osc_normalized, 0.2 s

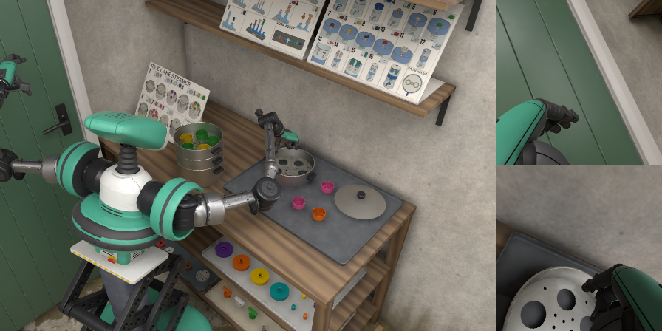R 701 -287 908, -1 0 -100, 86 -51 -1, 70, tips 15 -11 123, 15 103 125, 6 44 74, -10 40 66, -21 39 59. L 150 471 1309, 72 30 -62, -45 -48 -75, 96, tips 15 12 123, 21 -106 124, 4 -106 125, -13 -107 122, -28 -104 102. Base. Camera -699 -896 2052, 68 38 -63, 49 -87 0

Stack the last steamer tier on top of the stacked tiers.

[0.026, -0.081, -0.058, -0.011, 0.007, -0.012, -0.45, 0.000, 0.000, 0.000, 0.000, 0.000, 0.000, 0.000, 0.000, 0.000, 0.000, 0.000, 0.000, 0.000, 0.000, 0.000, 0.000, 0.000, 0.000, 0.000, 0.000, 0.000, -1.00, 0.000, 0.000, 0.000, 0.000, 0.000, 0.000, 0.000, 0.000, 0.000, 0.000, 0.000, 0.000, 0.000, 0.000, 0.000, 0.000, 0.000, 0.000]
